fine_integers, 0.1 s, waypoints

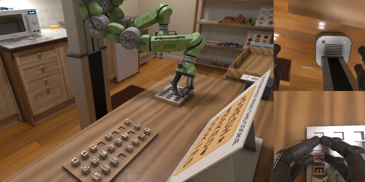R 565 -156 46, -8 -46 -88, -99 16 0, 0, tips 18 -5 146, 18 8 146, -18 15 146, -18 -17 146. L 343 182 127, 0 0 -100, 0 -100 0, 126, tips 18 74 147, 18 -74 147, -18 -74 147, -18 74 147. Base. Camera 773 -978 486, -42 78 -46, 89 46 -2
56540,-15580,4566,17701,-20854,4421,0,1842,-506,14585,1842,842,14568,-1842,1508,14647,-1842,-1746,14645,34346,18184,12700,31412,0,-30,12610,1842,7401,14657,1842,-7408,14653,-1842,-7408,14653,-1842,7408,14653,0,0,0

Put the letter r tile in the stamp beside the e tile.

56536,-15582,4559,17729,-20903,4394,2043,1842,-2106,14685,1842,2142,14668,-1842,1908,14647,-1842,-1946,14645,34336,18108,12716,31416,0,-14,12610,1842,7401,14657,1842,-7408,14653,-1842,-7408,14653,-1842,7409,14653,21,20,4
